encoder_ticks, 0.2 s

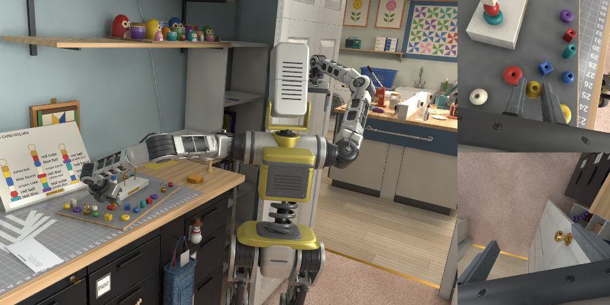R joints 144 20 -127 64 -41 102 -148, 471 -173 394, 0 0 -100, 0 100 0, 110. L joints 78 143 -113 80 -28 69 -109, 32 617 59, 63 -22 -75, -34 -94 0, 23. Torso joints 422. Base. Camera -1425 215 719, 96 -1 -29, 1 -100 7
3684,2277,601,2774,1584,3211,366,110,2933,3673,759,2959,1733,2830,811,23,422,0,0,2048

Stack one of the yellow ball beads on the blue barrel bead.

3684,2277,601,2774,1584,3211,366,110,2876,3630,848,2953,1756,2842,879,0,422,0,0,2048
